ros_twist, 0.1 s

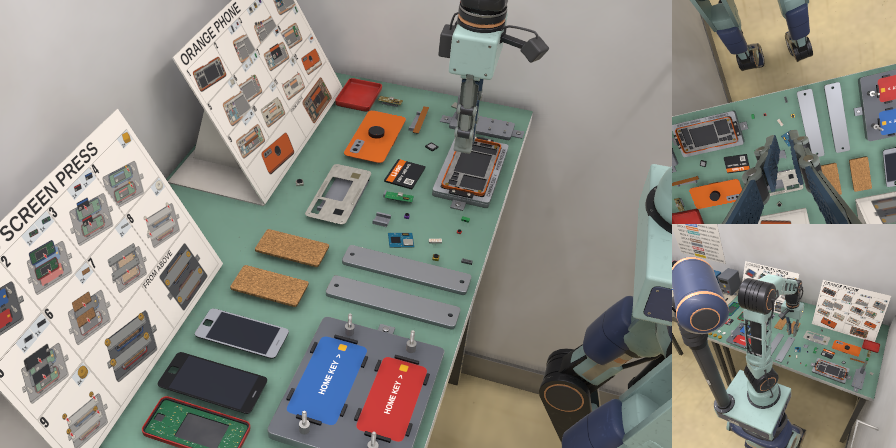R 378 1 238, 0 -1 -100, 0 100 -1, 17. Base. Camera 265 1048 933, 22 -73 -64, -95 -30 2

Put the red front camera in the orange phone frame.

twist: {linear: {x: 0.000, y: 0.000, z: 0.000}, angular: {x: 0.00, y: 0.00, z: 0.00}}
gripper: {position: 0.017}
cmd_vel: {linear: {x: 0.000, y: -0.097}, angular: {z: -0.06}}
